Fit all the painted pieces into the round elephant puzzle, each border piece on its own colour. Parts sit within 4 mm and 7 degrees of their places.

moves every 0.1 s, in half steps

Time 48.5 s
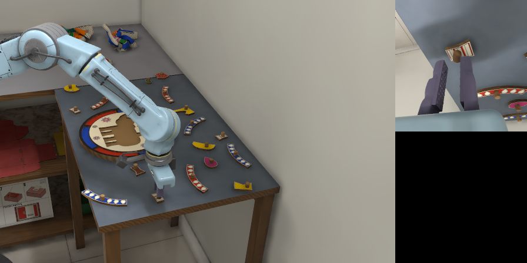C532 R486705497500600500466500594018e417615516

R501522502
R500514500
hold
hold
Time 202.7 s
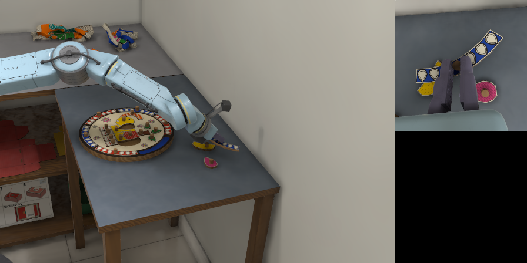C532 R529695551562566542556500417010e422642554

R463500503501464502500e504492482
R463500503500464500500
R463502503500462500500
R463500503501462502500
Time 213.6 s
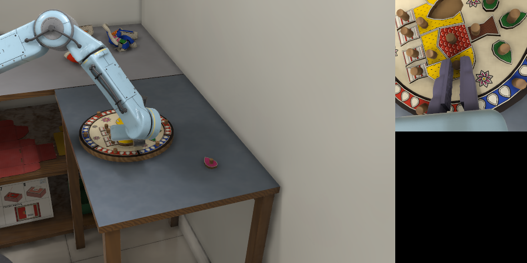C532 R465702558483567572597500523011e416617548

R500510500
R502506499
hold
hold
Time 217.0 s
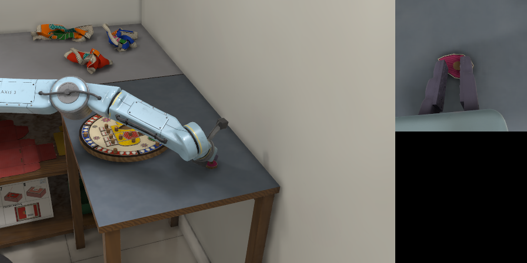C532 R525704539539567564585500448018e427655526

R500518500
R500512500
hold
hold
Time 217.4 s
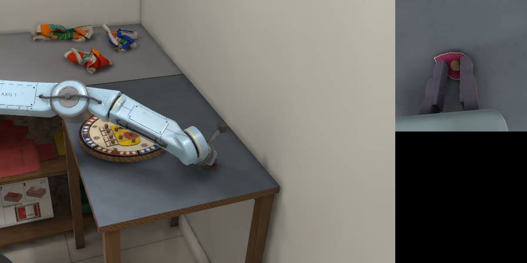C532 R525706539539567564585500448018e427657526

R500500500500500500482
R500500500
hold
hold
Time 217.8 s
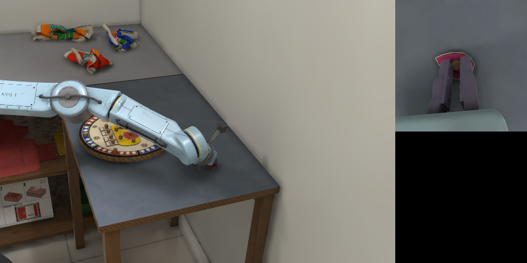C532 R525706539539567564585500448011e427657526

hold
hold
R500476500
R497454504500498500500
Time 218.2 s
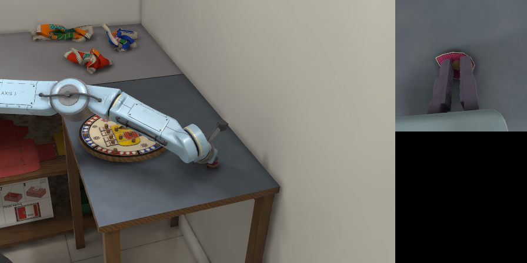C532 R525703539539566564586500448010e427655526

R477446516500486500500
R458456528501472502500
R446472536501464502500e492468529
R442490536500462500500
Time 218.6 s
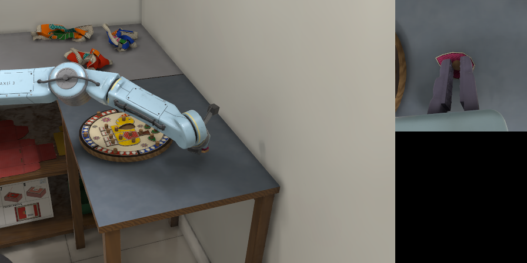C532 R516695544525566570594500467010e426646531

R441500539500462500500
R443502538501462502500
R441500539501462502500
R440502537500462500500
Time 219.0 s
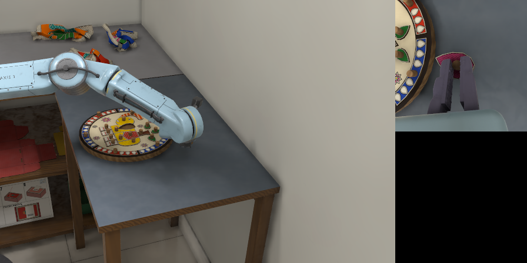C532 R503695553505566575600500494010e425642536

R440500537500460500500
R442500536498462501500
R441500539498460501500
R441500539500460500500
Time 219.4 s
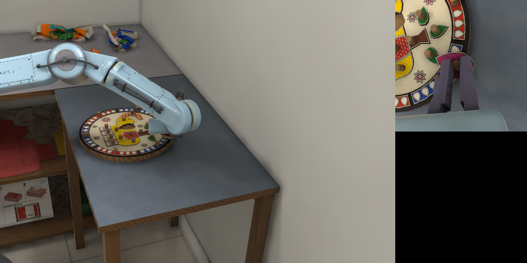C532 R491695561484567573597499522010e424637542

R440502537501462502500
R438502538501462502500
R440500537498462501500e490484534
R441500534498462501500e490486534
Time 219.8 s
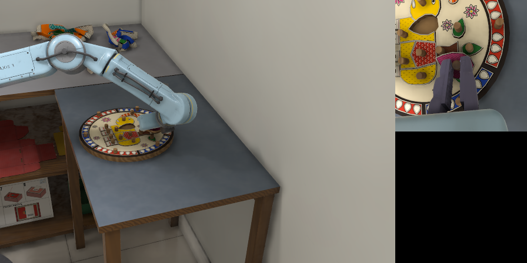C532 R478695568464567565588500548010e422633548

R442500536500462500500
R442500536500462500500
R444500535500462500500
R445500532500464500500
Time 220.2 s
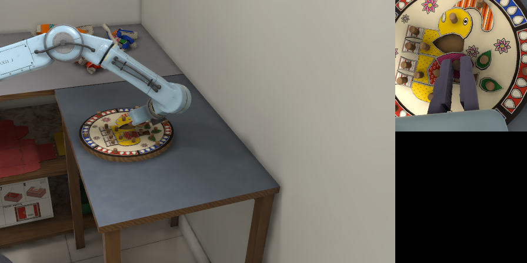C532 R465695576448567553571500571010e418628555

R451506527500468500500
R457510526500472500500
R472520516498482501500
R486526507498492501500
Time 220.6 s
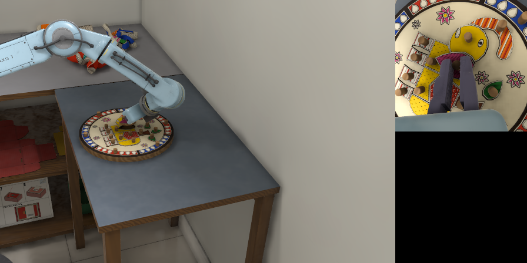C532 R457698581439567542557500582010e416627560

R495522503500496500500
hold
R500502500
hold
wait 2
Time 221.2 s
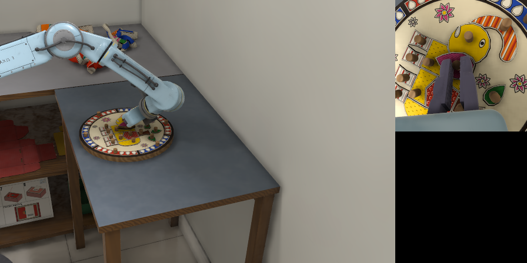C532 R457701581439567542556500583010e416628561

R500504500
R501508502
R501510502
R500512500
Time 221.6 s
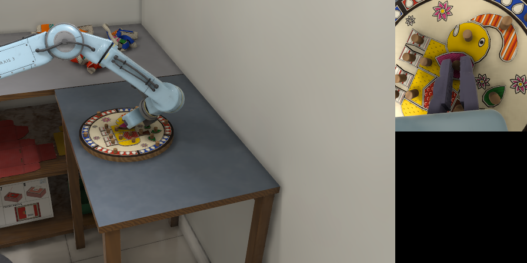C532 R457702581439567542556500583010e417629561

R500512500
hold
hold
R500500500500502500510
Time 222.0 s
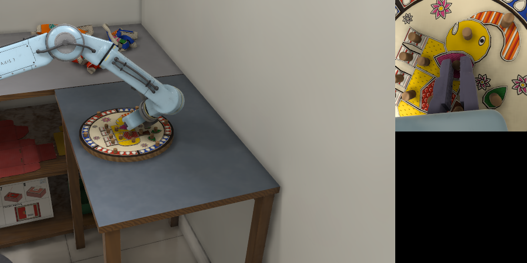C532 R457703581439567542557500582010e417630561

R500500500500502500508
R500500500500500500500
hold
hold
hold
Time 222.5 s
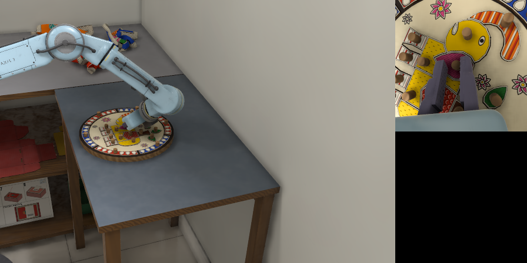C532 R457703581439567542557500582018e417630561

R501482502
R503458501
R502430499e486460498
R499412498499500498540
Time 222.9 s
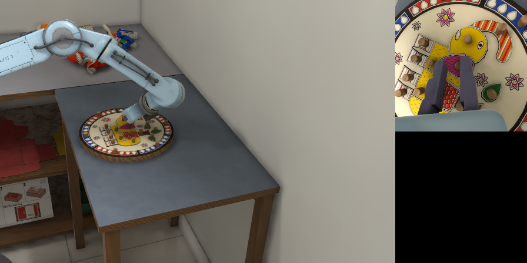C532 R457695581439567542557500582018e415625560

R496402496497500495540
R495400489494500492540
R490408480489500488540
R486424473486498480531
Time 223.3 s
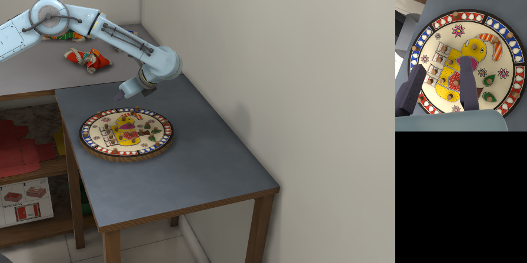C532 R456674579444573539557500582055e408609559

R483456466483498475500
R481484463481500471500
R480500461478500471500e443452533
R478500457478500471500e441456534
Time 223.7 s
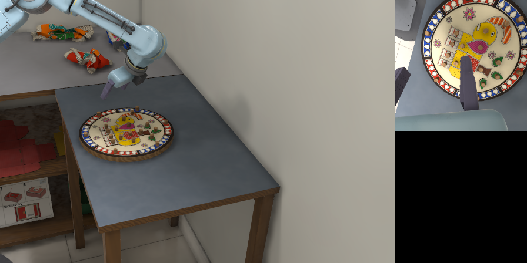C532 R452668571461588528557500582072e396596564

R479498459478500471500
R479498459478500471500
R480498461479498472500
R481498463479498472500
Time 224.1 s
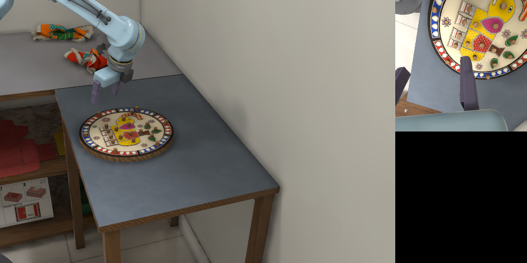C532 R447668562481597513557500582072e383587569

R484498468483500475500
R486498471485500479500
R490500476487500484500
R492500484491500487500
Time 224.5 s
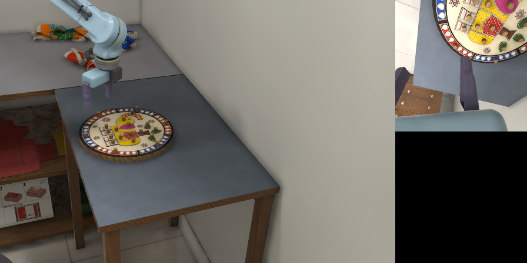C532 R444667555497600502557500582072e374582571

R495500491
hold
hold
hold
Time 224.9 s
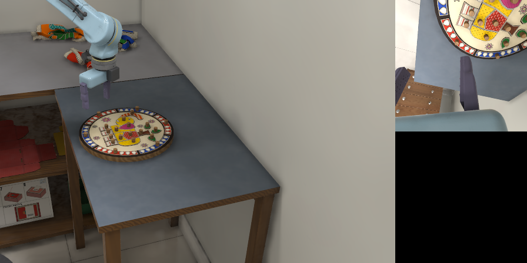C532 R444667554500600500557500582072e372581571

hold
hold
hold
hold
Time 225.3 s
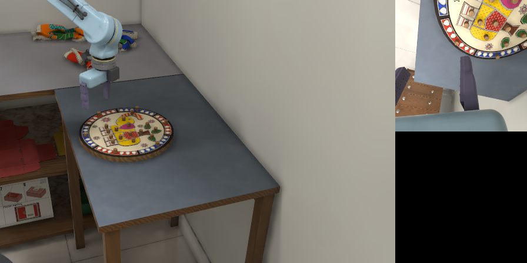C532 R444667554500600500557500582072e372581572

hold
hold
hold
hold
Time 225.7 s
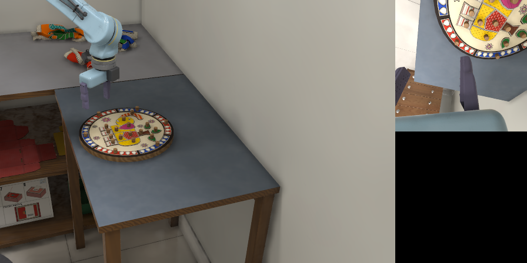C532 R444667554500600500557500582072e372581572

done
